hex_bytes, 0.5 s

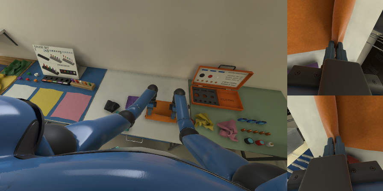R 237 842 316, -8 89 -46, 16 46 87, 7. L 48 840 349, -8 88 -46, -15 -47 -87, 8. Base. Head 10 58. Camera 1688, 0 85 53, 100 0 0

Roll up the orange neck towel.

7FB8C6833800800800EFC7FE71D82C7F7800802F27800800800800800
